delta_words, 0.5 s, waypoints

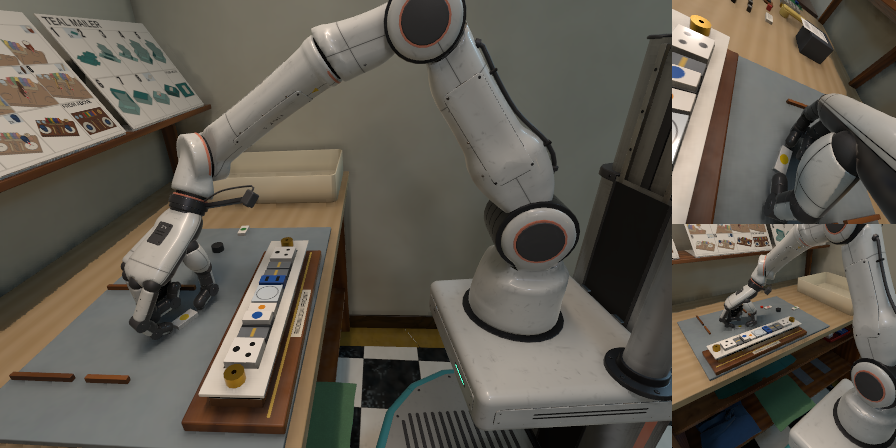R -294 418 489, 0 100 1, -50 0 -86, 28, tips 23 32 154, 24 102 156, 9 62 105, -14 57 94, -30 55 85. Base. Camera 429, -3 45 89, 100 6 0

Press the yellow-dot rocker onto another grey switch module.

R down 3 tipaway 0 close 9t501507500i500495500m500500500r500500500l500500500
